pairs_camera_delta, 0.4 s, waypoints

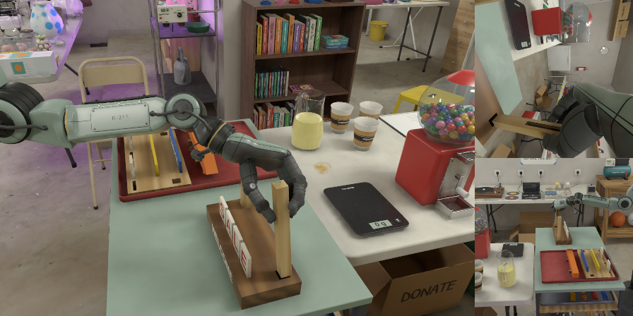R 82 100 704, 29 91 -29, 94 -23 24, 19, tips 20 36 149, 27 74 150, 5 74 150, -16 69 146. Base. Camera 650, 1 -85 -52

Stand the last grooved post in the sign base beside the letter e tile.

position x=-3 y=+5 z=+6 grip=-15 thumb thumb_x=+1 thumb_y=+16 thumb_z=-5 index index_x=+0 index_y=-11 index_z=-3 middle middle_x=+0 middle_y=-6 middle_z=-2 ring ring_x=+0 ring_y=+0 ring_z=+0
